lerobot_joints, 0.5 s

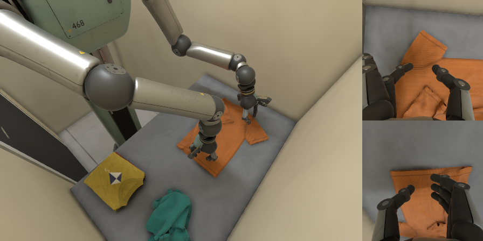R joints 75 -12 -121 47 -60 7 -25, 543 55 73, 0 -1 -100, -100 0 0, 34, tips 0 -26 145, 23 25 147, 0 26 147, -23 26 147. L joints 12 17 8 82 -44 -63 127, 610 359 88, 43 0 -90, 0 -100 -1, 40, tips 0 30 145, 23 -101 131, 0 -28 147, -23 -103 129. Torso joints 907. Base. Camera 684 -236 785, -39 42 -82, 75 66 -2
{"right_j1.pos": 75.1, "right_j2.pos": -12.0, "right_j3.pos": -121.2, "right_j4.pos": 46.8, "right_j5.pos": -60.0, "right_j6.pos": 7.3, "right_j7.pos": -25.3, "right_grip.pos": 27, "right_thumb_x.pos": 0.0, "right_thumb_y.pos": -26.4, "right_thumb_z.pos": 145.0, "right_index_x.pos": 23.0, "right_index_y.pos": 25.0, "right_index_z.pos": 146.5, "right_middle_x.pos": 0.0, "right_middle_y.pos": 25.6, "right_middle_z.pos": 147.0, "right_ring_x.pos": -23.0, "right_ring_y.pos": 25.5, "right_ring_z.pos": 147.0, "left_j1.pos": 11.6, "left_j2.pos": 17.3, "left_j3.pos": 7.8, "left_j4.pos": 82.3, "left_j5.pos": -43.9, "left_j6.pos": -63.2, "left_j7.pos": 126.8, "left_grip.pos": 32, "left_thumb_x.pos": 0.0, "left_thumb_y.pos": 29.6, "left_thumb_z.pos": 144.6, "left_index_x.pos": 23.0, "left_index_y.pos": -100.6, "left_index_z.pos": 131.0, "left_middle_x.pos": 0.0, "left_middle_y.pos": -28.0, "left_middle_z.pos": 146.8, "left_ring_x.pos": -23.0, "left_ring_y.pos": -102.7, "left_ring_z.pos": 128.9, "t1.pos": 907.0, "forward.pos": 0.0, "left.pos": 0.0, "turn_left.pos": 0.0}

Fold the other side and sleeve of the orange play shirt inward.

{"right_j1.pos": 75.6, "right_j2.pos": -11.1, "right_j3.pos": -120.5, "right_j4.pos": 49.4, "right_j5.pos": -60.1, "right_j6.pos": 5.9, "right_j7.pos": -24.1, "right_grip.pos": 27, "right_thumb_x.pos": 0.0, "right_thumb_y.pos": -26.3, "right_thumb_z.pos": 145.2, "right_index_x.pos": 23.0, "right_index_y.pos": 24.9, "right_index_z.pos": 147.1, "right_middle_x.pos": 0.0, "right_middle_y.pos": 25.5, "right_middle_z.pos": 147.0, "right_ring_x.pos": -23.0, "right_ring_y.pos": 25.4, "right_ring_z.pos": 147.0, "left_j1.pos": 10.8, "left_j2.pos": 17.1, "left_j3.pos": 8.5, "left_j4.pos": 83.7, "left_j5.pos": -44.7, "left_j6.pos": -63.6, "left_j7.pos": 127.3, "left_grip.pos": 32, "left_thumb_x.pos": 0.0, "left_thumb_y.pos": 30.1, "left_thumb_z.pos": 144.6, "left_index_x.pos": 23.0, "left_index_y.pos": -103.2, "left_index_z.pos": 128.6, "left_middle_x.pos": 0.0, "left_middle_y.pos": -28.4, "left_middle_z.pos": 146.5, "left_ring_x.pos": -23.0, "left_ring_y.pos": -102.8, "left_ring_z.pos": 128.8, "t1.pos": 907.0, "forward.pos": 71.0, "left.pos": 0.0, "turn_left.pos": 0.0}
